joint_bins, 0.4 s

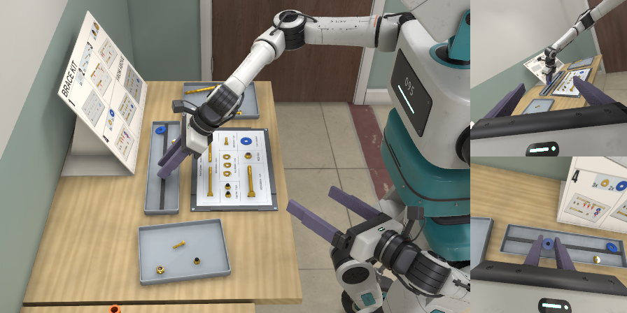R joints 82 25 -96 77 -128 62 67, 679 -140 45, 58 -3 -81, -4 -100 0, 30. L joints -27 24 27 142 100 -57 110, 364 163 214, 60 -80 -7, -77 -55 -33, 128. Torso joints 331. Camera 619 926 1017, -9 -75 -66, -100 10 2

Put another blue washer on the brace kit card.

134 129 132 132 134 135 125 2 128 128 128 128 128 128 128 255 128
